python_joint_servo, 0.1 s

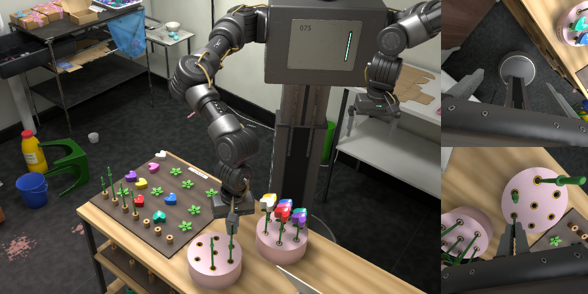R joints 89 23 -113 70 -68 7 -57, 610 -258 140, 0 0 -100, 26 -97 0, 6. L joints 128 14 -120 136 -51 12 -153, 365 130 321, 0 0 -100, 0 -100 0, 110. Torso joints 890. Camera 1430 -232 1043, -80 -6 -60, -7 100 0
right.servo_j([1.556, 0.404, -1.968, 1.215, -1.190, 0.123, -0.997])
right.gripper.move(0.006)
left.servo_j([2.227, 0.249, -2.098, 2.380, -0.891, 0.215, -2.678])
left.gripper.move(0.110)
torso.move(0.890)

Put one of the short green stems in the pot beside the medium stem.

right.servo_j([1.512, 0.387, -1.979, 1.170, -1.154, 0.111, -1.016])
right.gripper.move(0.021)
